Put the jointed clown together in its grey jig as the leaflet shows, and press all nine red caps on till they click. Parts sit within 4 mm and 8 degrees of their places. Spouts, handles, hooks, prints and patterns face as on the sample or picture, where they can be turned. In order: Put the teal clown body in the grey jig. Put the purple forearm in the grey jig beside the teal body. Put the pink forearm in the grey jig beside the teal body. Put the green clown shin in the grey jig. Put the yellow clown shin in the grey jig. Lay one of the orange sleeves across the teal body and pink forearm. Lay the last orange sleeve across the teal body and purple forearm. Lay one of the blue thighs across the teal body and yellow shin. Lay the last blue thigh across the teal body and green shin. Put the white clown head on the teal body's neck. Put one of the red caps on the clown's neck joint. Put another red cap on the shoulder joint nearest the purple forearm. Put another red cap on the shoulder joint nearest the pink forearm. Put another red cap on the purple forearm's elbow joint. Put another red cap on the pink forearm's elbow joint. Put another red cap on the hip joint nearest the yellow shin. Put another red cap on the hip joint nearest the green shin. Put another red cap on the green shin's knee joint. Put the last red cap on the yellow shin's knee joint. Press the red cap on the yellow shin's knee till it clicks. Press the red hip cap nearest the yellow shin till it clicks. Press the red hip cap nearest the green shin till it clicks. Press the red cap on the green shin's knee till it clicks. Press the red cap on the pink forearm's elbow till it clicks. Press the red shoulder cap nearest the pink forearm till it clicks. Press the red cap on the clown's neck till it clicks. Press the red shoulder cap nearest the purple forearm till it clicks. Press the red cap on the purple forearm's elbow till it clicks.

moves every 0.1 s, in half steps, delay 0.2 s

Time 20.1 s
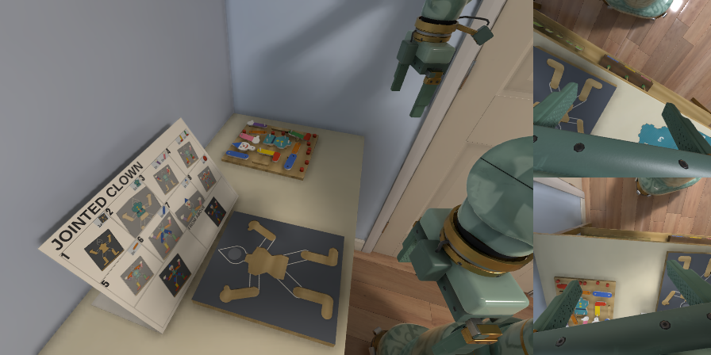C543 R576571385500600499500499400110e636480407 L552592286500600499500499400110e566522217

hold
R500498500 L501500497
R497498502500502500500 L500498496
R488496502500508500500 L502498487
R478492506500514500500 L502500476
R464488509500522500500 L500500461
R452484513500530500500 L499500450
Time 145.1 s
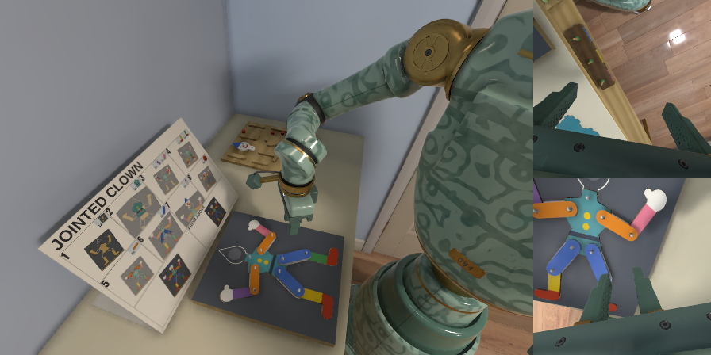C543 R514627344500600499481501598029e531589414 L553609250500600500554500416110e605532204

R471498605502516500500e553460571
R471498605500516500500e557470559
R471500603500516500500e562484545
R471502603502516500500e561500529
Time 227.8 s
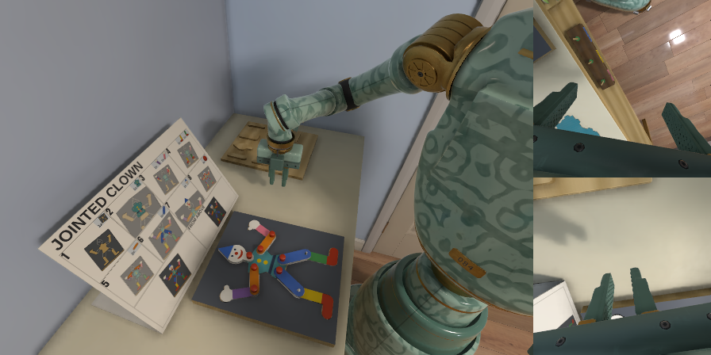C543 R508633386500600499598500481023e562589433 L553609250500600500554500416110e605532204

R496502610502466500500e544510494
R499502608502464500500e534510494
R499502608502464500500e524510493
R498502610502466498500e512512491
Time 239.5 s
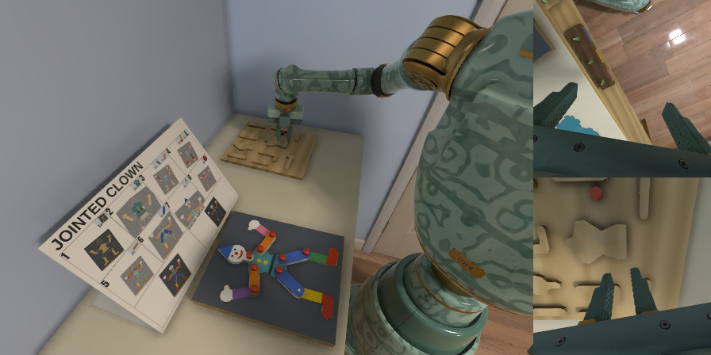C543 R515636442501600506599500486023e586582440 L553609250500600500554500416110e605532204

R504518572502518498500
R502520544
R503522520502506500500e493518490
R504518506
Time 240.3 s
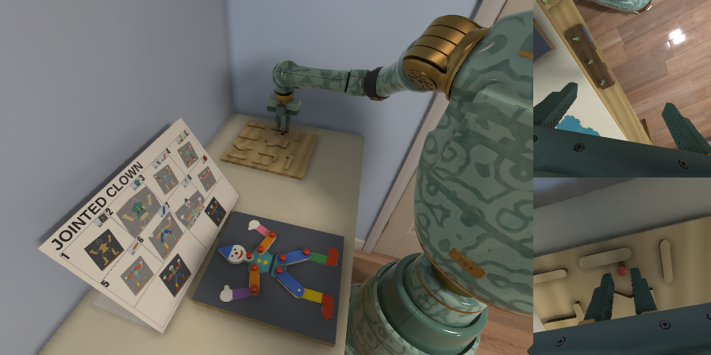C543 R515641465503600508595500468023e583584439 L553609250500600500554500416110e605532204

R500508502498500500500
R500514502
R500518502498500500500
R502518502
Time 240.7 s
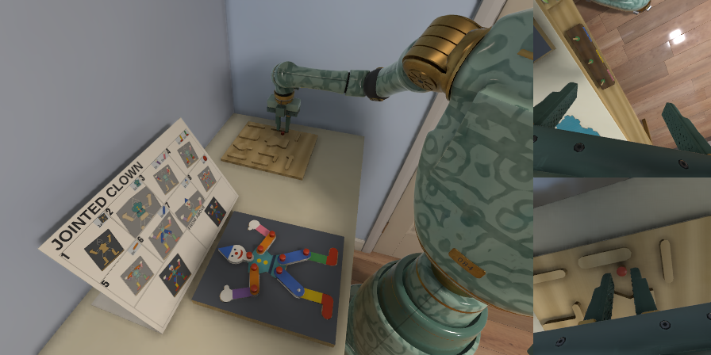C543 R515642465503600508595500468023e582584439 L553609250500600500554500416110e605532204

R502516500498500502500
R502512500
hold
R500502500
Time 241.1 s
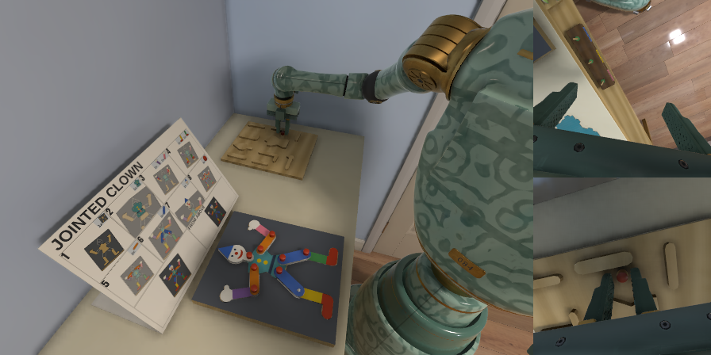C543 R516646465502600506595500468023e582586438 L553609250500600500554500416110e605532204

hold
R500500500500500500477
hold
hold
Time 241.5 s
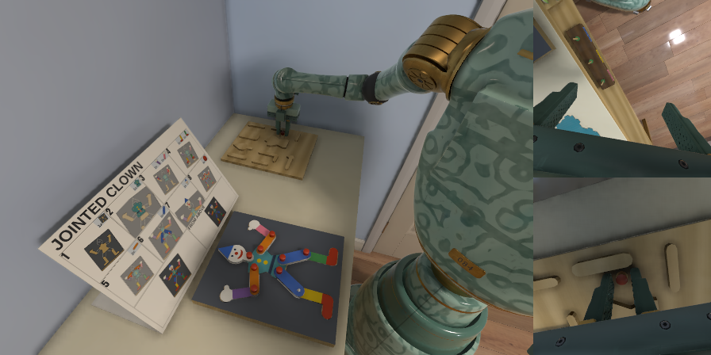C543 R516647465502600506595500468023e582586438 L553609250500600500554500416110e605532204

R500498500
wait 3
R500492500
R500484500
R500474500
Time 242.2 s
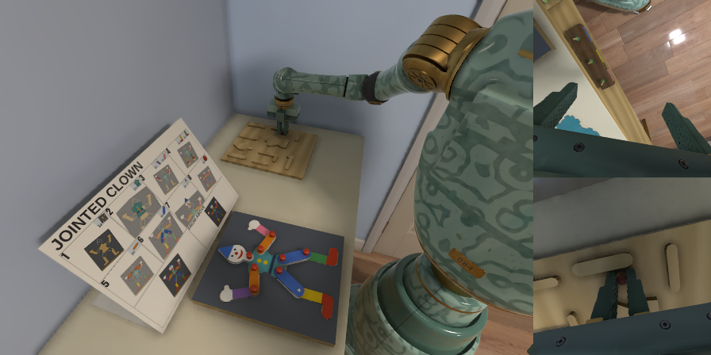C543 R516647465502600506595500468012e582586438 L553609250500600500554499416110e605532204

R502468496
R503464484
R502466470
R501472446
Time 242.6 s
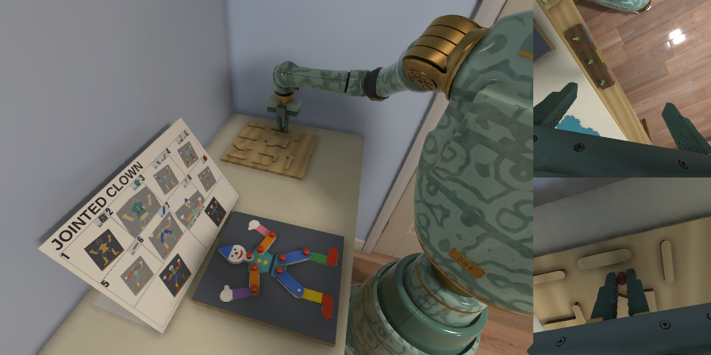C543 R516641465502600506595500468012e583584439 L553609250500600500554499416110e605532204

R502482422e514496501
R503490404e512500499
R503496394e506498500
R504500390e498496502
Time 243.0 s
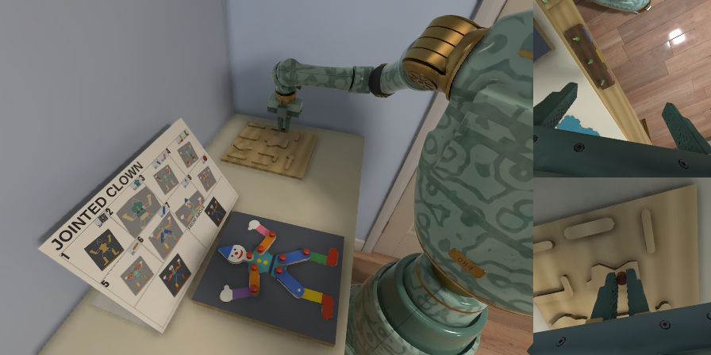C543 R516636452502600507595501468012e586582440 L553609250500600500554499416110e605532204

R504502390e488496503
R504502390e476498503
R502500388e468498504
R502500388e456494506
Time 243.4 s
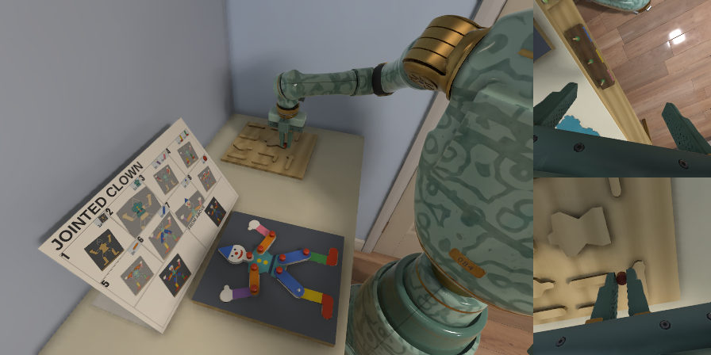C543 R516636429502600507595500468012e586581441 L553609250500600500554499416110e604532204

R504500390e444494503
R502500390e432496501
R502500388e418496494
R502500390e407494487
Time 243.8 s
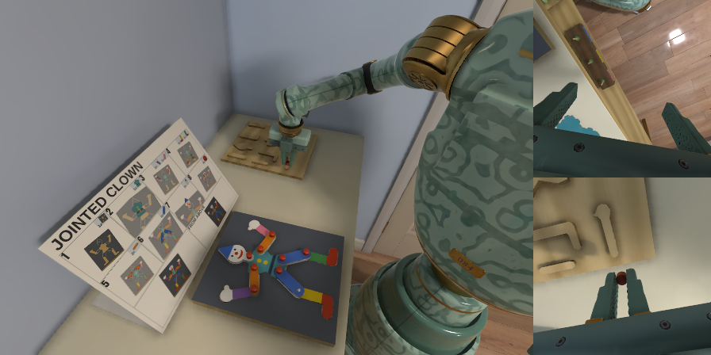C543 R517636405502600507595500468012e577580442 L553609250500600500554499416110e604532204

R502498390e399496477
R502498390e398502465
R501498392e405516447
R499498392e419538432
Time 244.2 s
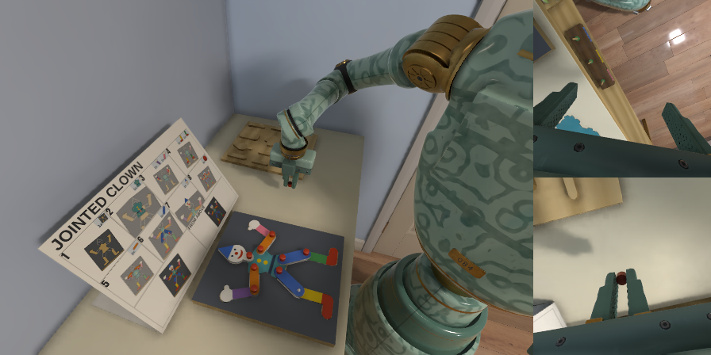C543 R517636382502600507595500468012e558579439 L553609250500600500554499416110e604532204

R499498392e436554419
R502500390e443556407
R502500388500502500500e445550399
R502498390e451540397
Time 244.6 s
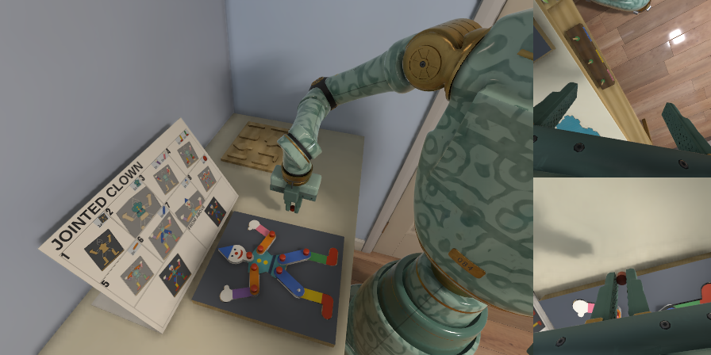C543 R518636358502600507595500468012e540586426 L553609250500600499554499416110e604532204

R501498392e459532396
R501498392e457518400
R501500392e459504400
R501502398e473504405
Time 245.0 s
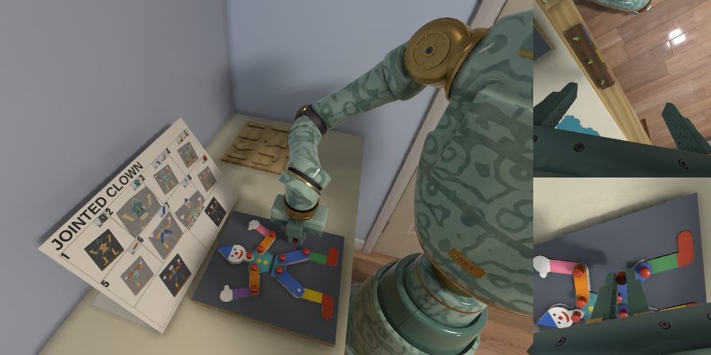C543 R518636335502600507595500467012e530595404 L553609250500600500554499416110e604532204

R503502410e488510415
R503506436
R500510460
R501510480
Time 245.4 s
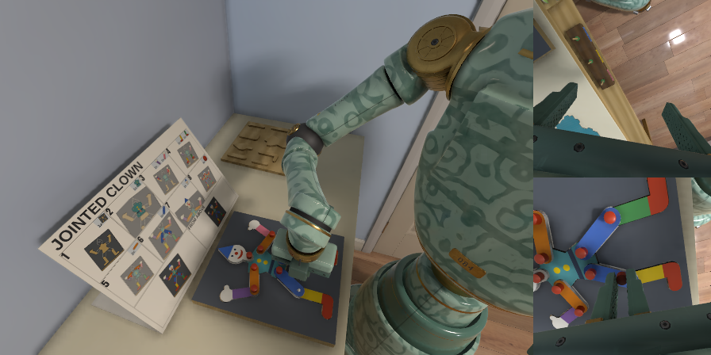C543 R518637314502600507595500468012e523596383 L553609250500600500554499416110e604532204

R500510494
R500508500
R500506500
hold
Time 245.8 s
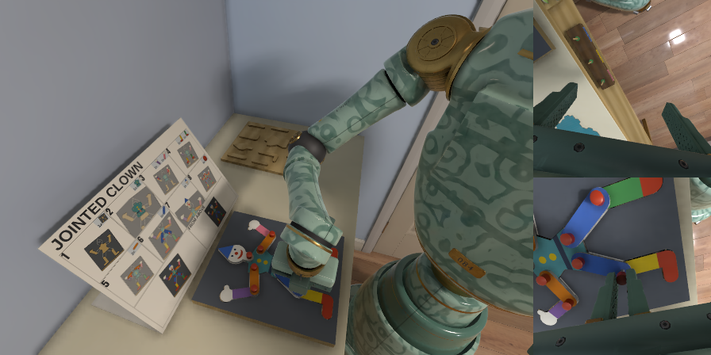C543 R518639311502600507595500468012e524598378 L553609250500600500554500416110e605532204

hold
R502500502
hold
hold
hold
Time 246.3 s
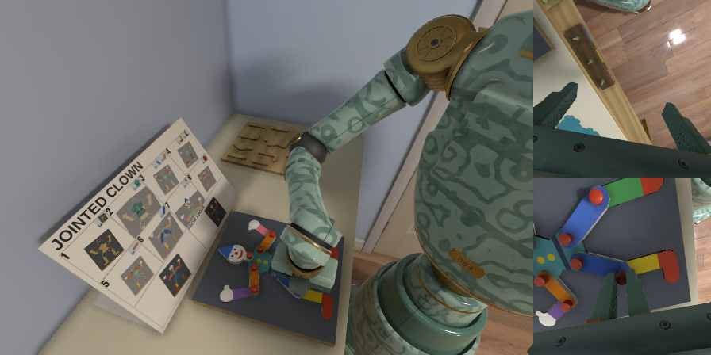C543 R518640310502600507595500468012e525598378 L553609250500600500554500416110e605532204

R500500500
R500502500
R502504500
R502506500
R502508500
R500508500
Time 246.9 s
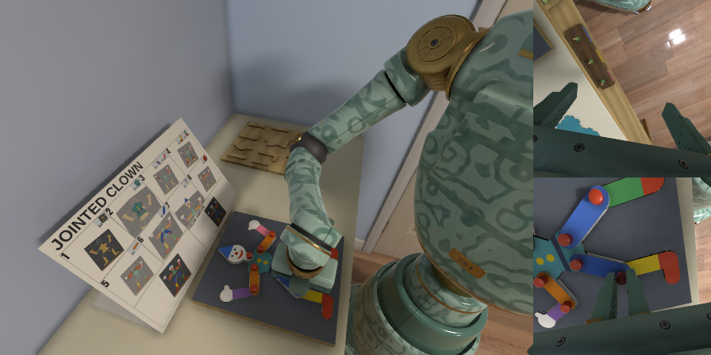C543 R518640310502600507595500468012e525599378 L553609250500600500554500416110e605532204

R500506502
R500504502
hold
hold
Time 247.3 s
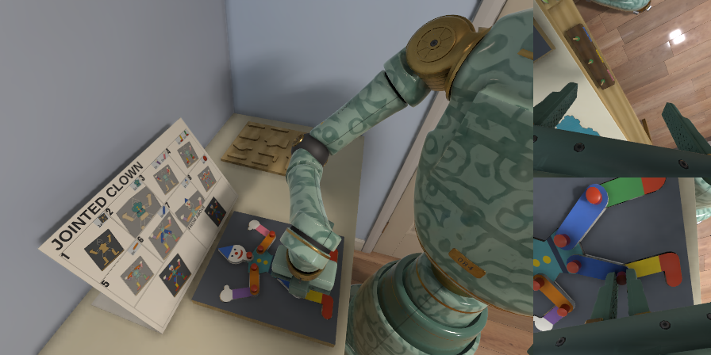C543 R518642310502600507595500468012e526600378 L553609250500600500554500416110e605532204

R502500500
hold
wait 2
R500500500500500500510
R500500500500500500506
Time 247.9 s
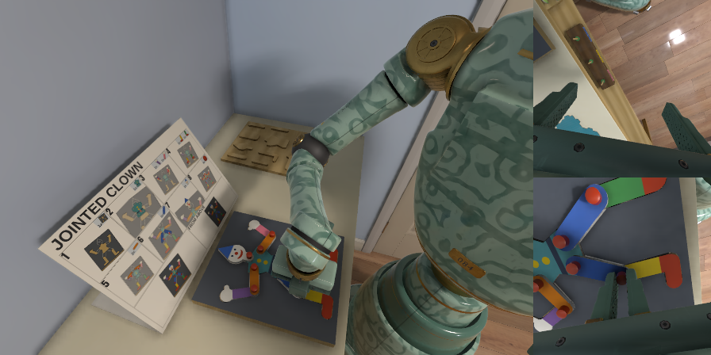C543 R519642311502600507595500468012e526600378 L553609250500600500554500416110e605532204

hold
hold
R500494500
R500486500
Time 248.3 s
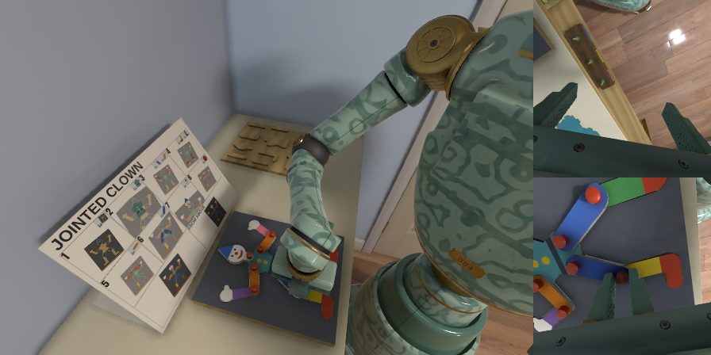C543 R518642311502600507595500468018e527600378 L553609250500600500554500416110e605532204

R500482500
R502484500
hold
R500496502
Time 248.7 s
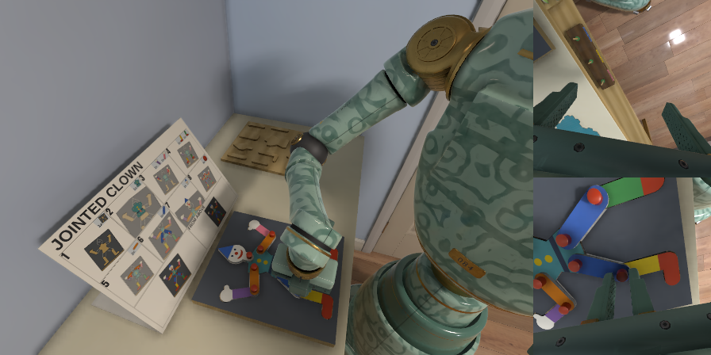C543 R518640310502600507595500468018e525599378 L553609250500600500554500416110e605532204

Re504504500
R500498500500500500481
hold
hold
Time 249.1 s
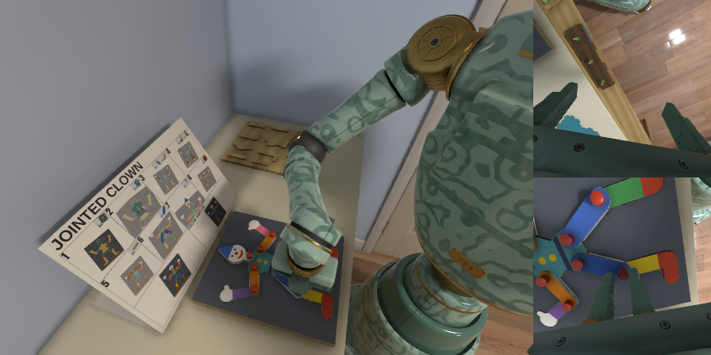C543 R518639311502600507595500468018e525598378 L553609250500600500554500416110e605532204

hold
R502498500498500500500
R502496500494500502500
R500496502492500504500
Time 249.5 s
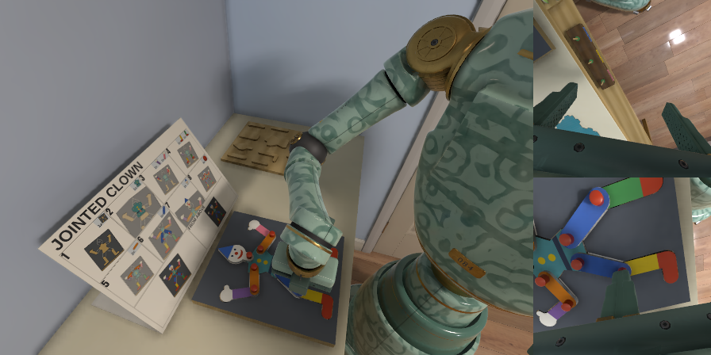C543 R518639310502600507595500468000e525598378 L553609250500600500554500416110e605532204

R500500502492500504500
R500506500494500502500
R500508500496500502500
R502512500
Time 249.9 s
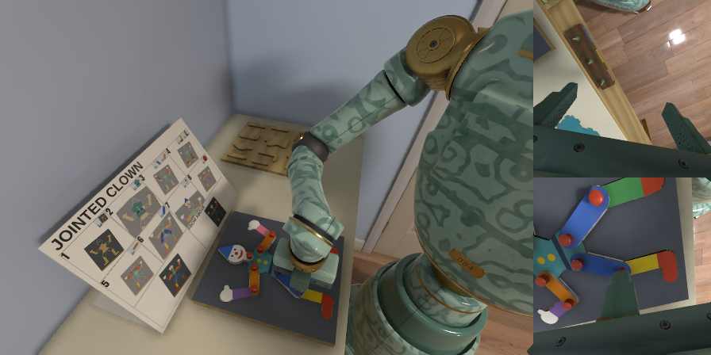C543 R518639311500600501595500468000e527600380 L553609250500600500554500416110e605532204

R502514500
R504520502
R504524502
R504530502
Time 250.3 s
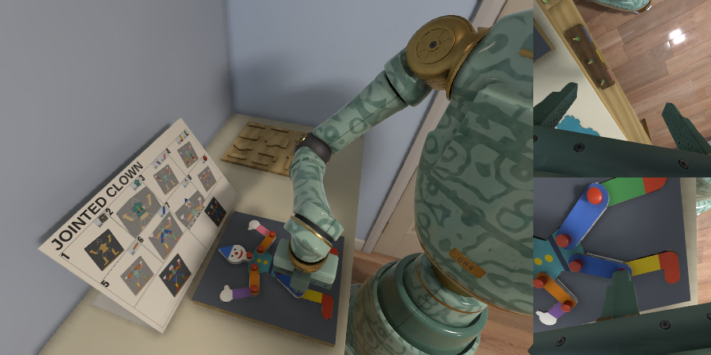C543 R518640311499600500595501468000e528601381 L553609250500600500554500416110e605532204

R506532502
R506534502
hold
hold
R504522502
